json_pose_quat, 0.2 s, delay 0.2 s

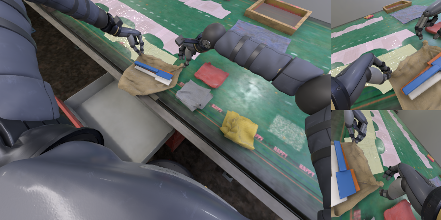R 607 133 895, -5 13 -99, 82 57 3, 36, tips 15 22 125, 24 72 125, 6 72 125, -10 40 66, -21 39 60. L 601 360 882, -12 -36 -93, -95 31 1, 0, tips 15 -39 125, 25 -48 125, 8 -50 126, -10 -43 56, -22 -42 51. Base. Head 22 62. Camera 110 24 1348, 43 18 -88, 38 -93 0
{"right": {"position": [0.607, 0.133, 0.895], "rotation": [0.053, -0.461, -0.885, -0.047], "gripper": 0.036, "thumb": [0.015, 0.022, 0.125], "index": [0.024, 0.072, 0.125], "middle": [0.006, 0.072, 0.125], "ring": [-0.010, 0.040, 0.066], "little": [-0.021, 0.039, 0.060]}, "left": {"position": [0.601, 0.360, 0.882], "rotation": [0.156, 0.578, -0.793, 0.110], "gripper": 0.000, "thumb": [0.015, -0.039, 0.125], "index": [0.025, -0.048, 0.125], "middle": [0.008, -0.050, 0.126], "ring": [-0.010, -0.043, 0.056], "little": [-0.022, -0.042, 0.051]}, "base": [0.000, 0.000, 0.000], "head": [0.386, 1.083]}

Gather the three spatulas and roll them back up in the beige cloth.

{"right": {"position": [0.607, 0.135, 0.888], "rotation": [0.049, -0.465, -0.883, -0.044], "gripper": 0.035, "thumb": [0.015, 0.021, 0.125], "middle": [0.006, 0.071, 0.125]}, "left": {"thumb": [0.017, -0.061, 0.116], "index": [0.020, -0.038, 0.120], "middle": [0.005, -0.038, 0.120], "ring": [-0.010, -0.044, 0.055], "little": [-0.021, -0.041, 0.052]}}
